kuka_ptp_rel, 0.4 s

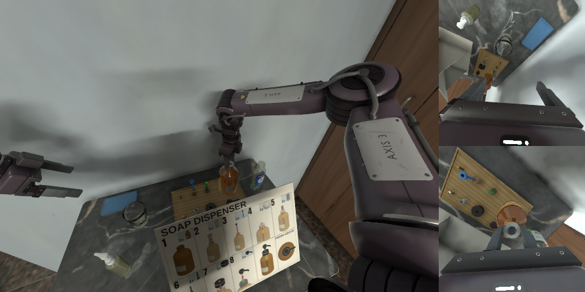R joints 120 30 -130 84 -68 28 -81, 561 -220 193, 0 -1 -100, 67 -74 1, 37. L joints 134 69 -122 99 -64 34 66, 530 284 311, 26 -51 -82, 89 46 0, 110. Torso joints 679. Base. Camera 138 -27 652, 74 -26 -62, -33 -95 0

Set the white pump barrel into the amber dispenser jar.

R: PTP_REL {A1 -0.13, A2 0.02, A3 -0.02, A4 0.00, A5 0.10, A6 -0.09, A7 0.02}
R: GRIP(54.5)
L: PTP_REL {A1 -0.03, A2 -0.05, A3 0.00, A4 -0.05, A5 0.03, A6 0.01, A7 0.01}
